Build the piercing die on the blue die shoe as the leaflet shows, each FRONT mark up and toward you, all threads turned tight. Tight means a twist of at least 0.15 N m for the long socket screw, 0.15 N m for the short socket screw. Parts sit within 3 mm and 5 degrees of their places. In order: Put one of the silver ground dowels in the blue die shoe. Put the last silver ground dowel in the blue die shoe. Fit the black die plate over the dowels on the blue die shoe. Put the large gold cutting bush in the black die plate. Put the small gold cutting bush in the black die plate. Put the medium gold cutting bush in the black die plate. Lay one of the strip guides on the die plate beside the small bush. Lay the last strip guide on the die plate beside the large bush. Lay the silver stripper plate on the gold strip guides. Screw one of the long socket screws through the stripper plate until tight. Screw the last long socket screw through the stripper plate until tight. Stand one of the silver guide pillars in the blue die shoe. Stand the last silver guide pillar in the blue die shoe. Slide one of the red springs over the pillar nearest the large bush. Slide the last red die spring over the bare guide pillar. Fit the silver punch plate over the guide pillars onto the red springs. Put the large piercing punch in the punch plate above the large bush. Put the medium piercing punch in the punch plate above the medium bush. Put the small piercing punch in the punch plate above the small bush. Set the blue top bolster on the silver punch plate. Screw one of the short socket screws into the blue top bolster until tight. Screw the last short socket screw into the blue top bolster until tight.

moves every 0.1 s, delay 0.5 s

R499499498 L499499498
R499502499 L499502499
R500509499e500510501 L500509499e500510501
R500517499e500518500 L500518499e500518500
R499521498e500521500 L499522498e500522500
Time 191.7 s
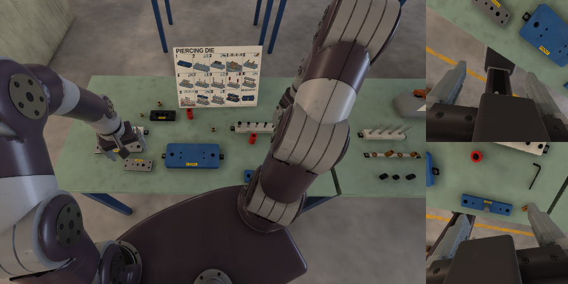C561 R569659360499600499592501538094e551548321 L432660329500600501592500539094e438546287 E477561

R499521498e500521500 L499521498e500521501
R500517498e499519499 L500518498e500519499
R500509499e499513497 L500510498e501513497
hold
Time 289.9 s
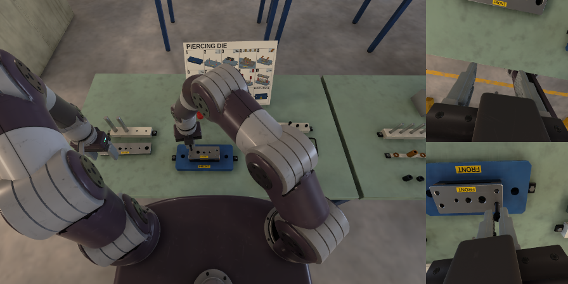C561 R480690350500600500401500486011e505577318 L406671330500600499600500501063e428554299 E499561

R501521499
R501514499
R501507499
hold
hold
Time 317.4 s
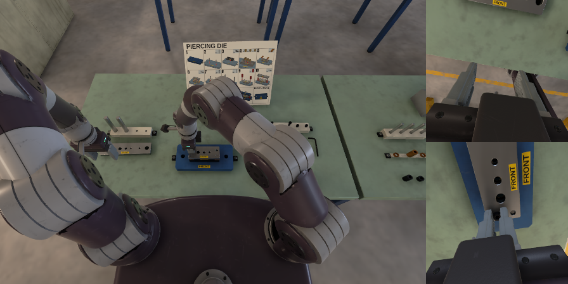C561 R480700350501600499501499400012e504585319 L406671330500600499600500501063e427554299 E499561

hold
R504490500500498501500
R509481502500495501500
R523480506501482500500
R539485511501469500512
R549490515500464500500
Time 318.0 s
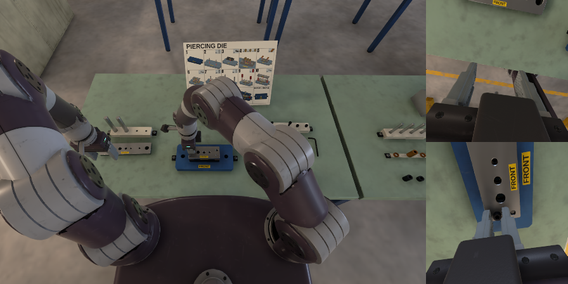C561 R480700350501600499501499400017e504585319 L406671330500600499600500501063e427554299 E499561

R553493517500464499500
R555495517500465499500
R555497516500466499500
R555498516500466499500
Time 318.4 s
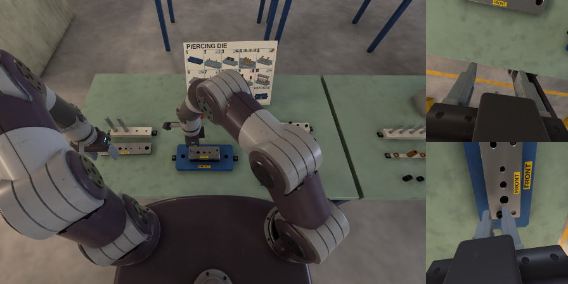C561 R485694352500600500514500401017e508580319 L406671330500600499600500501063e428554299 E499561

R556499516500466499500
R556500517500467499500
R556501517500468499500
R555501517501468499500
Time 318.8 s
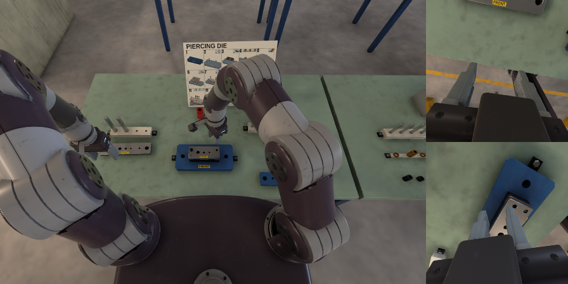C561 R507690359499600500564500423029e522575324 L406671330500600499600500501063e427555299 E499561

R556502517501467499500
R555502517500467498500
R555503517500466498500
R555504516501466499500
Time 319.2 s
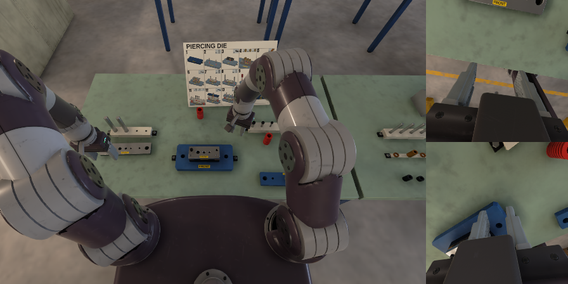C561 R531690367499600499594501465029e537575328 L406671330500600500600500501063e427555299 E499561

R556505517501465499500
R555506517501464499500
R551508515501464499500
R541510512501469499500
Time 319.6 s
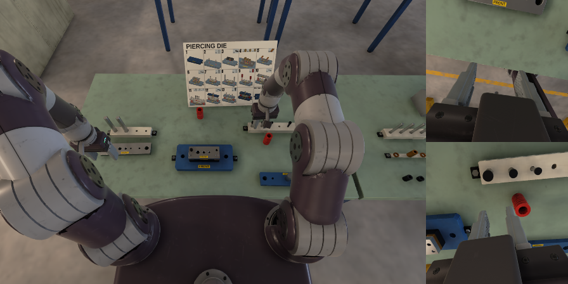C561 R554691374499600499599501514029e552579332 L406671330500600500600500501063e427555299 E499561

R528510508500478499500
R514506503500488499500
hold
hold
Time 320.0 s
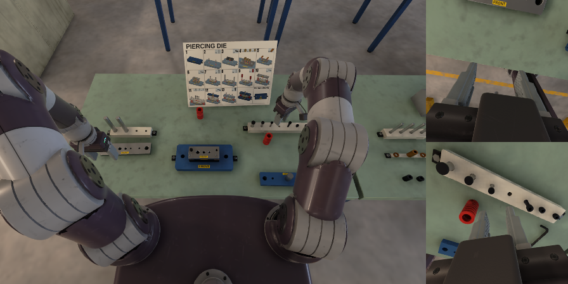C561 R578693382499600500577501563029e566587334 L406671329500600500600500501063e427554299 E499561

hold
hold
hold
hold
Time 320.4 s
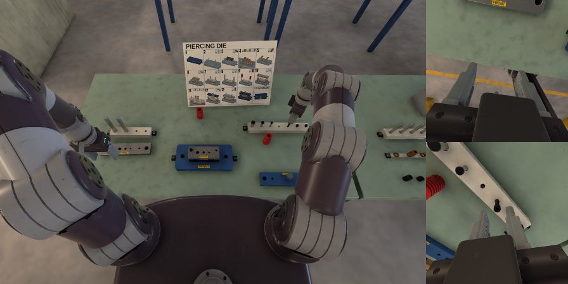C561 R591697386499600499551501586029e573596335 L406671329500600500600500501063e426554299 E499561

R499500499
hold
hold
hold
R500506499
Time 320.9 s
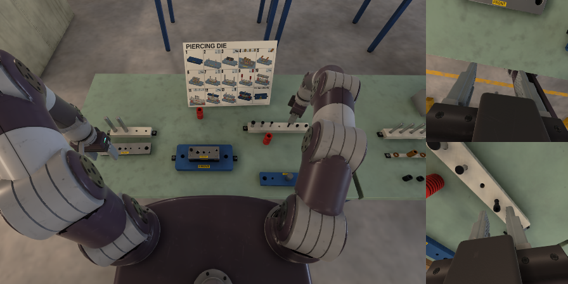C561 R591697386499600500551501586029e573596335 L406671329500600499600500501063e427554299 E499561

R500513499
R500514499
R500511500
R500506499
hold
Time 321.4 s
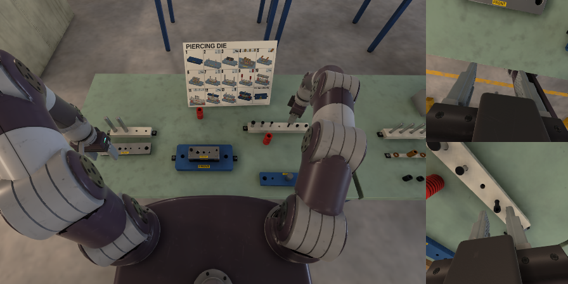C561 R591697386499600500551500586029e573596335 L406671329500600499600500501063e427554299 E499561

hold
R500499499500500500471
hold
hold
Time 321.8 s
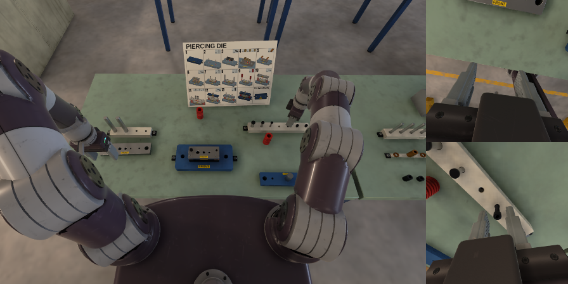C561 R591703386499600499551501586029e573601336 L406671329500600499600500501063e427554299 E499561

hold
hold
hold
R500490499
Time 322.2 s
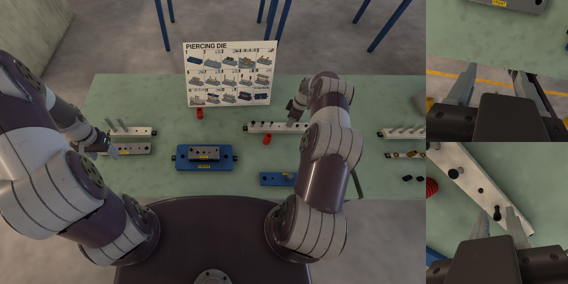C561 R591704386499600500551501586022e573601336 L406671329500600500600500501063e427554299 E499561

R499479498
R495472497500496500500
R489470494500491500500
R475471488500480500500
R461473481499469500500
R452478478499465500500
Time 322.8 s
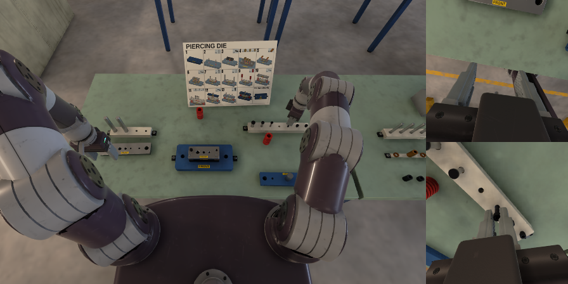C561 R591702386499600500551501586011e573600336 L406671329500600499600500501063e427554299 E499561

R448484477499466501500
R448488476499466501500
R448491476499466500500
R448493476500467500500
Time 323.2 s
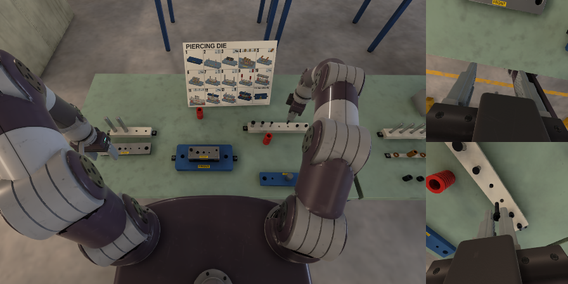C561 R585690383500600501536499593011e569586333 L406671329500600499600500501063e427554299 E499561

R447495476500467501500
R447497476499467501500
R447499476499467501500
R448500475500466501500
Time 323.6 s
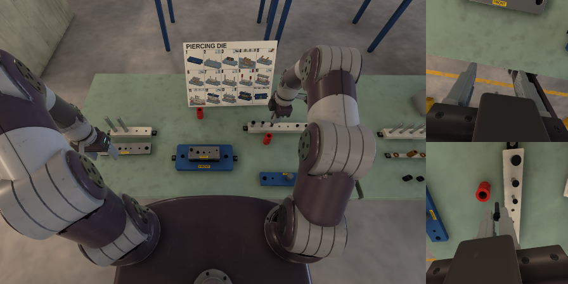C561 R563682374500600500484500599011e556573329 L406671330500600499600500501063e427555299 E499561

R448501476500465500500e467495493 Le500500499
R449505476499464500500
R452508478499465501500
R466511484500473501500
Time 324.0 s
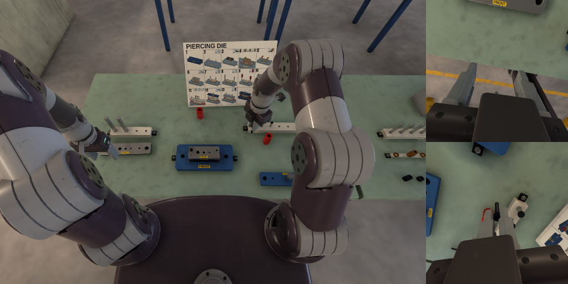C561 R540680364501600501438500578011e542566323 L406671330500600499600500501063e427555299 E499561

R481513490500484501500
R492509495500492501500
hold
hold
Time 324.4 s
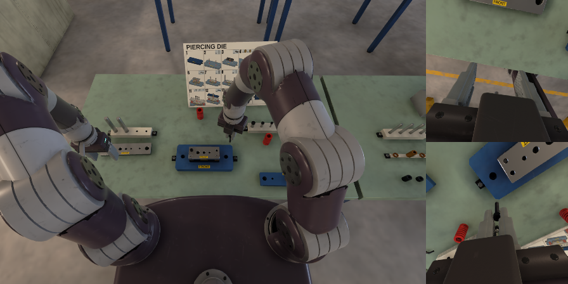C561 R514683353501600500404501529011e524566319 L406672330500600499600500501063e427556299 E499561

hold
hold
hold
hold
